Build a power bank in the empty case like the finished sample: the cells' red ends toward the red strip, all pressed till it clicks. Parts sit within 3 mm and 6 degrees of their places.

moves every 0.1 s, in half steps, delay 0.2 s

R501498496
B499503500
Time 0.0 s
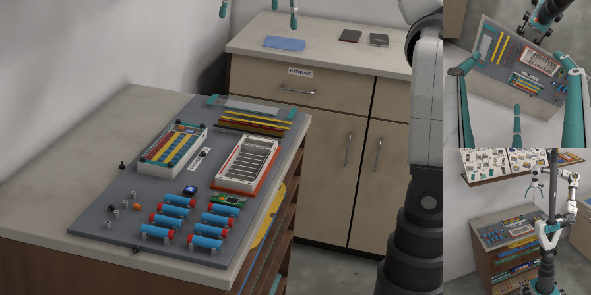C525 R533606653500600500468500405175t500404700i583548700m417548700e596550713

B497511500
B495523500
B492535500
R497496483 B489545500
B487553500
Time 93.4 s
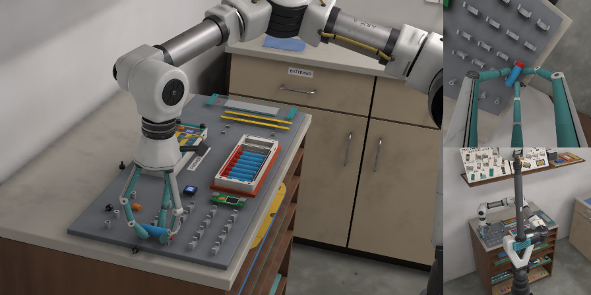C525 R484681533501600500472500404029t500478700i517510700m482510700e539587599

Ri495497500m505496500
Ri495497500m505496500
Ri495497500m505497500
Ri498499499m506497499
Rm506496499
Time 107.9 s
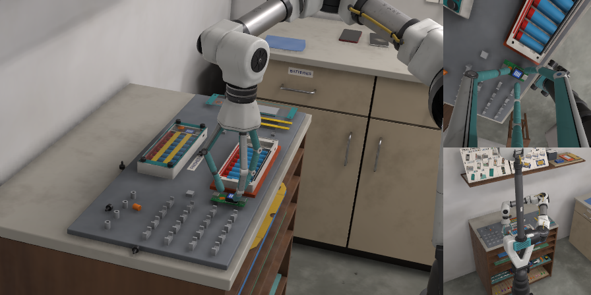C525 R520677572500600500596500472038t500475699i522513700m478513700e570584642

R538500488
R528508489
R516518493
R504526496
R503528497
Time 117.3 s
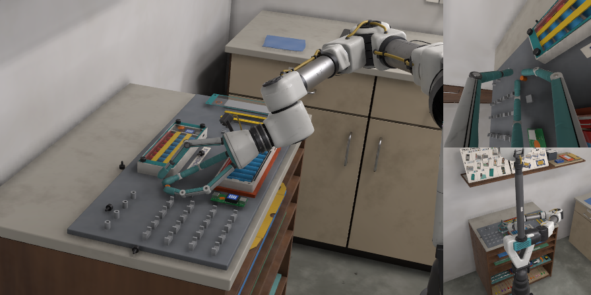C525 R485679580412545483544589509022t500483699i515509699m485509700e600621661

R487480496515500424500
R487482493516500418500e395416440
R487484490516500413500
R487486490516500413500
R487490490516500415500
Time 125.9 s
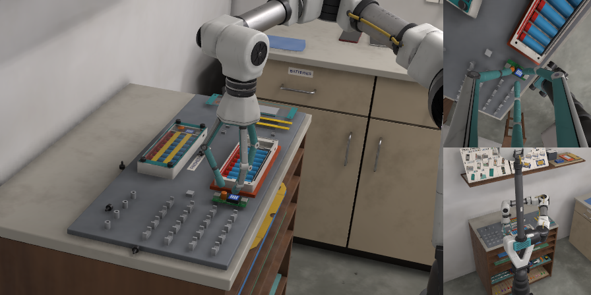C525 R519674572499600500598501479033t500477700i520511699m480511699e570590644

R496498484498378510500t500484500i515509500m485508500e510512510
R495498483496366510500t500485500i514508500m486508500
R496500484493364510500
R495500486491374508500
R495500489493392507500
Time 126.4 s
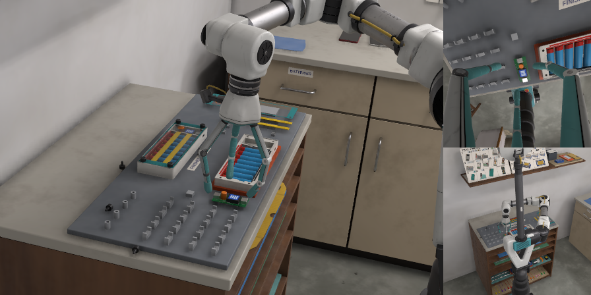C525 R518673569494600496581507558087t500450700i543525699m457524699e571592645

R496508490494422506500
R497514491497452503500e503516506
R500514494499478501500
hold
hold
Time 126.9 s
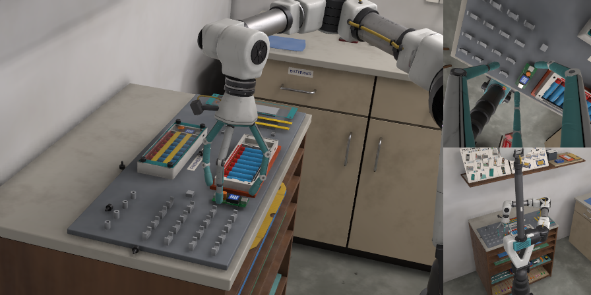C525 R516675566496599487528513595091t500448700i545526699m455526699e572598647

R501498499500500500500
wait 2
R504508496
R507516496499500499500
R507524496
R503524497
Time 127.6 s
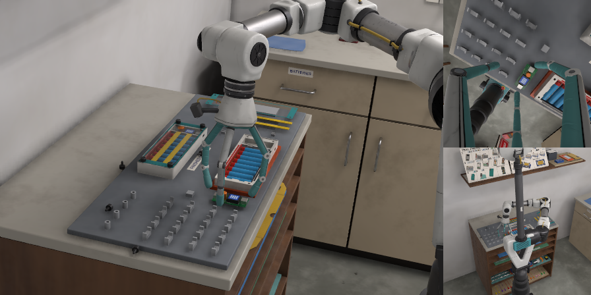C525 R517676566496599487527514595091t500448700i545526699m455526699e572598647

R503516497
hold
hold
hold
hold
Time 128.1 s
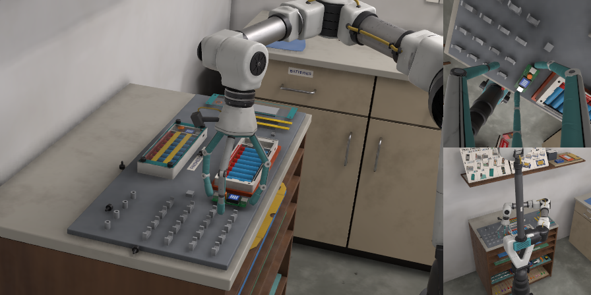C525 R517681566497599486527514595091t500448700i545526699m455526699e572601647

Rt500505500i495498500m505498500
hold
Rt500505500i496497500m505497500
Ri497498500m503498500
Rt500506499i492495499m508495499
Rt500510498i486493498m514493498
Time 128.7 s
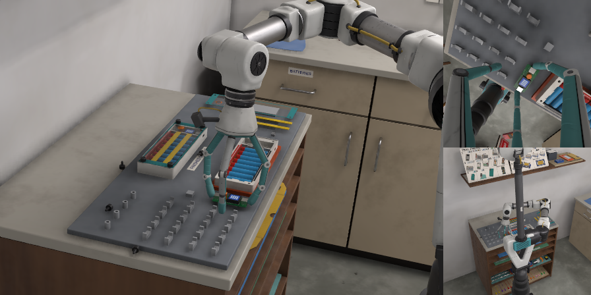C525 R517681566497599486527514595081t500454700i541523699m459523699e572601647

R500490497t500499500i498500500m502500500
R500474497t500495501
R501458504i498503501m501503501
R505446514499500501500m502502500
R513450540494500503500i497501500m503501500
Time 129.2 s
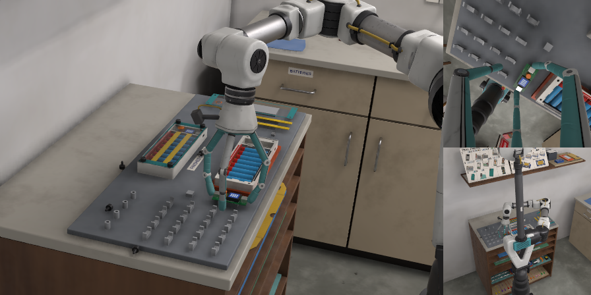C525 R517678566497599486527514595079t500455699i541522699m459522699e572600647

R521464571489500505500
R526480602484500507500i496500499m504499500e623518570
R532490619483500508500
R535496625481500507500i496499500
R535498625481500507500m505499500
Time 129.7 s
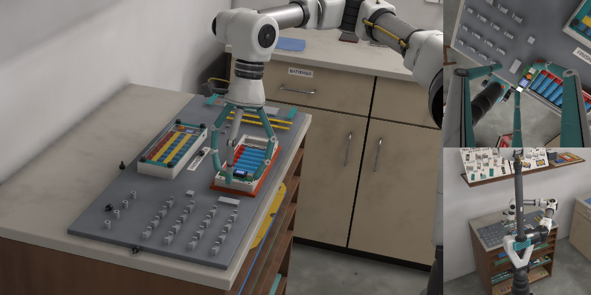C525 R521670580493598479526522594080t500455699i540524700m459524700e585600656

R533500626481500507500i495498500
R533500626483500508500m505498500
R533500626483500508500
R533500626483500508500i494498499m506498499
R530498618484500507500
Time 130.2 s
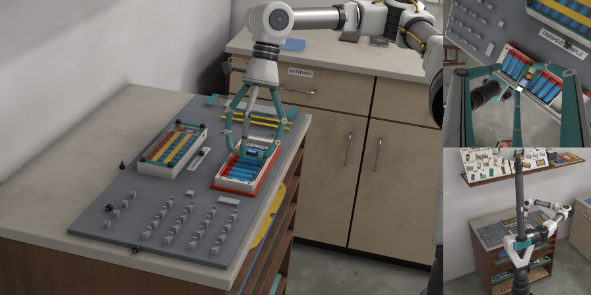C525 R528670607487593465524537590079t500455699i540523700m460523700e616607666

R526500602486500505500
R520502575490500504500
R513506548494500503500i493498499
R508508523m507499499
hold
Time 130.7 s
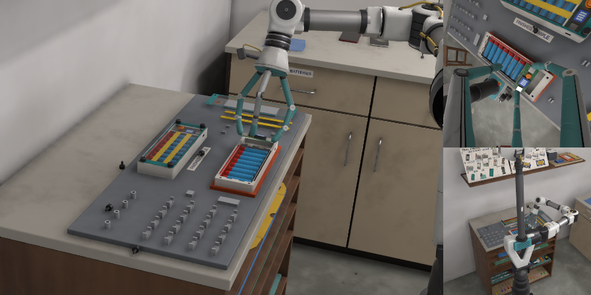C525 R533670630483588455522548585079t500455699i540522699m460523700e635610666

hold
R500498497
Ri493499500
Ri492500500m508499500
R501500499499502501500
R503506500500506503500
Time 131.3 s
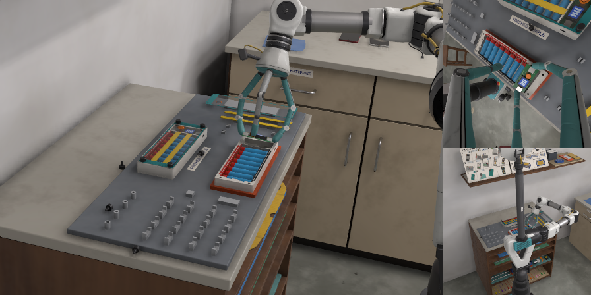C525 R534672632483587455522548585078t500455699i540522700m460523699e636610666

R504510501
R504508499501504501500m509498499
R503506497500502497500i491498499
R499502499499502493500
R499502501497500491500
